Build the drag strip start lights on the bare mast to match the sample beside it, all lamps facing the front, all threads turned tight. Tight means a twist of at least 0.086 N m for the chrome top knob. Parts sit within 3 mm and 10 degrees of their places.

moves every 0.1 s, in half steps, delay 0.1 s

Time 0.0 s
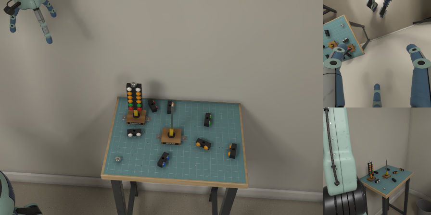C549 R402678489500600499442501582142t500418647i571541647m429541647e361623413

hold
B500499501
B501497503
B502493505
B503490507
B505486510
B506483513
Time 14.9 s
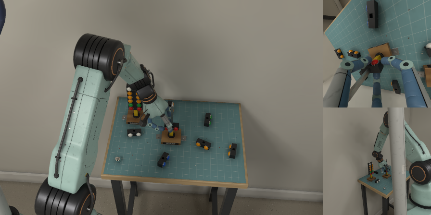C549 R507771458540591486454533582031t500475647i520510645m479511646e463647415

Rt500496499i504503501
Ri501501501m499501500
Rt500501500i500500501
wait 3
R500478500
R502456500500496502500
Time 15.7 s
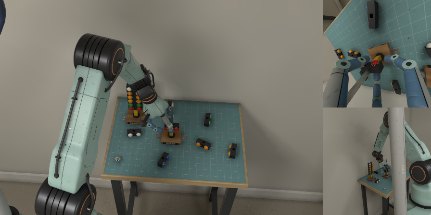C549 R507771457540591486454533582040t500472647i524513647m475514646e463646414

R515444493497482509500
R534440486494464515500
R564444481493450519500
R586456480493440521500
R599468486495434521500
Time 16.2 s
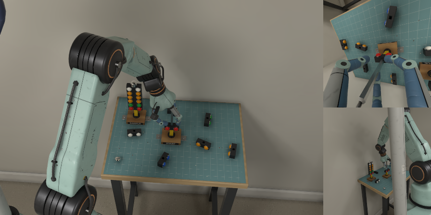C549 R517756455532595493428529564040t500472647i524513647m476514646e467638402

R603482497499432518500
R598500516503432516500
R591514536506434513500
R576532554510436509500
R556548568511440506500
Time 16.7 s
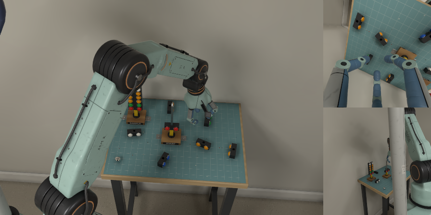C549 R540754457516598508402515515040t500472647i524513647m476514646e479643401

R534564569511450504500
R518572560511460502500
R507564539508472501500
R499548518506482499500
R497526507
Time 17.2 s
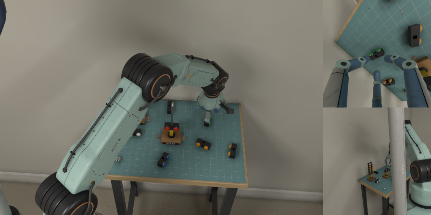C549 R549770473506598520404511475040t500472647i524513647m476514646e492661410

hold
R498504500
hold
hold
hold
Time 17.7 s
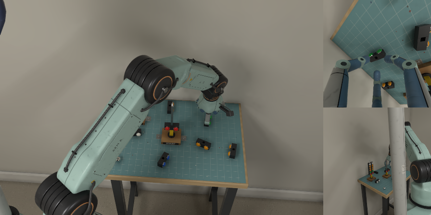C549 R549773474505597522405512472040t500472647i524513647m476514646e493663411

R500514500
R498530498
R498540498
R498542498
R500536500
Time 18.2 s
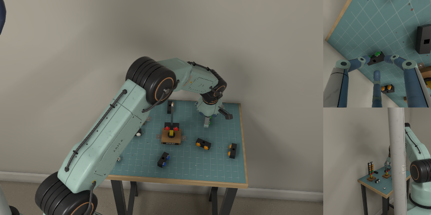C549 R548778474505597522405512472040t500472647i524513647m476514646e494665412

R500526500
R500514500
hold
hold
Rt500505500i495498500m504498500
hold
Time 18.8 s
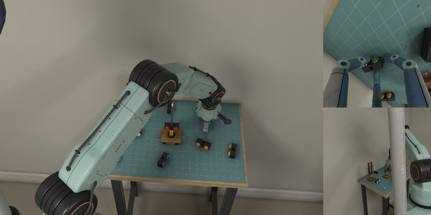C549 R548784474505597522405512472040t500472647i524513647m476514646e496668414

Rt500505500i495498500
Rt500505500i495497500m504498500
Rt500505500i495497500
Rt500505500i495497500m504498500
Rt500501500i499499500m504498500
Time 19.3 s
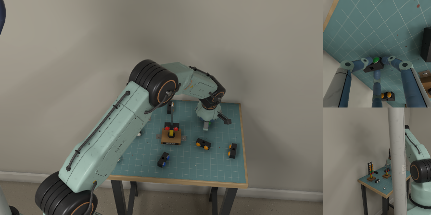C549 R548784474506597522405512472025t500480647i517510647m481511646e496668414

Rt500503499i496497498m503498499
Rt500506497i492495495m507496496
Rt500509495i488493493m510494494
Rt500509496i489493494m509495495
Rm509496496
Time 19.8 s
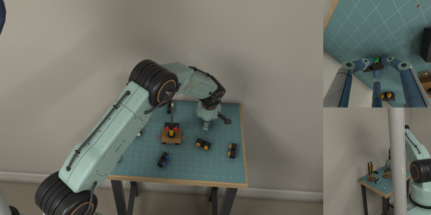C549 R548784474505597522405512472021t500481646i515509646m483509645e496668414

Ri491493495
hold
hold
R496476501498506502500
R490448504498516502500
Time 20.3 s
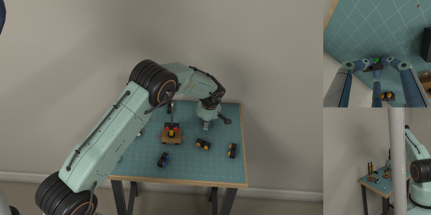C549 R548782474505598522404511474021t500481646i515509646m483509645e495667413

R471424507497538505500
R449408510495558507500
R435400509495568507500
R428400504495568505500
R428402496494566503500
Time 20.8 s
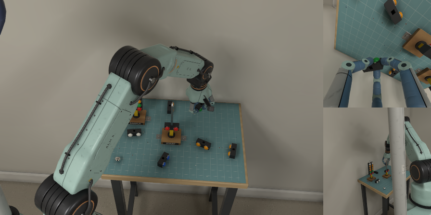C549 R534758475511598514403507524021t500481646i515509646m483509645e481650409

R429400487496564501500
R425400478496564499500
R426406468498562498500i491492495
R430414457497562496500
R439430449497558494500
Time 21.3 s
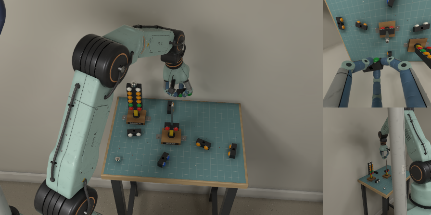C549 R515732468519598504433509574021t500481646i515509646m483509645e464634397

R454458453499544496500
R470482464500528498500
R485496482498514498500
R495500495
hold
